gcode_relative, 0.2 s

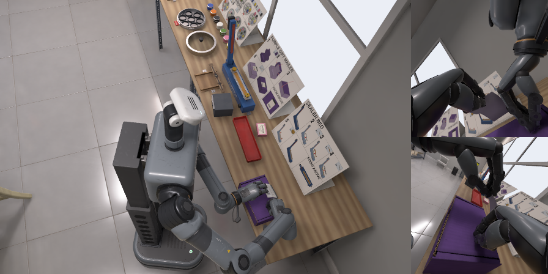R 505 0 885, -10 23 -97, -9 97 24, 0, tips 17 44 122, 24 53 125, 6 52 124, -13 51 121. L 459 47 977, 70 42 -58, -50 -29 -82, 0, tips 17 -41 124, 24 -54 124, 6 -54 125, -13 -50 121. Base. Camera 145 -560 2458, 1 51 -86, 99 9 6

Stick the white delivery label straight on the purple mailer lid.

T1 G91 G1 X1.8 Y1.2 Z0.1
